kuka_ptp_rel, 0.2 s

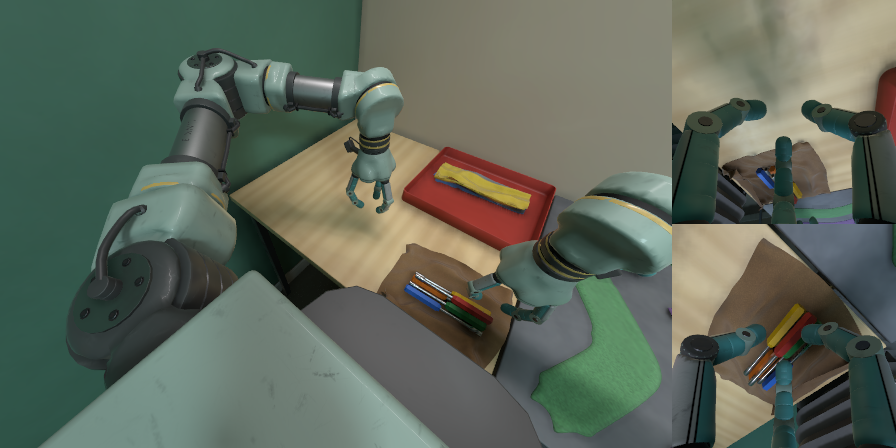R joints 106 26 -100 126 -115 94 62, 394 -69 82, 12 3 -99, -98 -16 -12, 39, tips 0 -28 147, 24 14 146, -24 14 147. L joints 104 52 -100 115 -111 98 44, 450 236 83, 3 -10 -99, 98 21 1, 39, tips 0 28 147, 24 -14 147, -24 -14 146. Torso joints 250. Base. Camera 84 50 480, 49 41 -77, 64 -77 0

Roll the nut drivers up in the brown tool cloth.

R: PTP_REL {A1 0.54, A2 0.06, A3 -1.00, A4 -2.20, A5 1.60, A6 -0.62, A7 -8.03}
R: GRIP(39.9)
L: PTP_REL {A1 0.10, A2 -3.06, A3 -0.29, A4 0.50, A5 -0.26, A6 -0.31, A7 -4.25}
L: GRIP(39.4)
